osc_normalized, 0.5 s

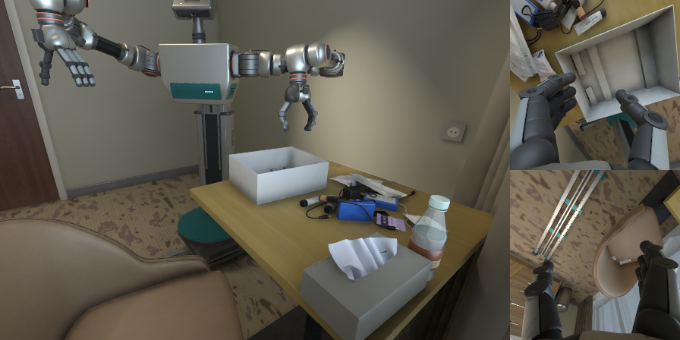R 650 -185 361, 0 0 -100, 0 100 0, 126, tips 0 -75 145, 23 74 147, 0 74 147, -23 74 147. L 415 517 218, 18 8 -98, 27 -96 -3, 61, tips 0 41 145, 23 -37 147, 0 -37 147, -23 -37 147. Camera 1322 552 382, -92 -19 -35, -21 98 2

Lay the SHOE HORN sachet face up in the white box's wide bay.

[0.000, 0.000, 0.000, 0.000, 0.000, 0.000, -1.00, 0.000, 0.000, 0.000, 0.000, 0.000, 0.000, 0.000, 0.000, 0.000, 0.000, 0.000, 0.000, -0.030, 0.683, -0.247, 0.029, -0.118, 0.151, 0.09, 0.000, -0.025, 0.004, 0.000, -0.004, 0.005, 0.000, -0.004, 0.005, 0.000, -0.004, 0.005]
